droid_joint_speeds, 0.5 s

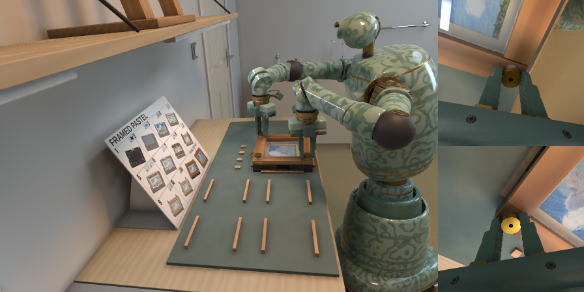R joints 112 -13 -87 58 -123 114 165, 531 125 70, 1 2 -100, -76 65 0, 24. L joints 119 81 -90 137 143 -121 -165, 371 323 69, -1 0 -100, -99 -13 1, 24. Torso joints 190. Base. Camera 433 1290 531, 21 -89 -40, -98 -19 -10

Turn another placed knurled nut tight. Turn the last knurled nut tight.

[-0.12, -0.01, 0.18, 0.00, -0.32, 0.18, 0.23, 0.89, -0.42, -0.01, 0.43, -0.01, 0.03, -0.09, -0.28, 0.89, 0.002, 0.000, 0.000, 0.000]
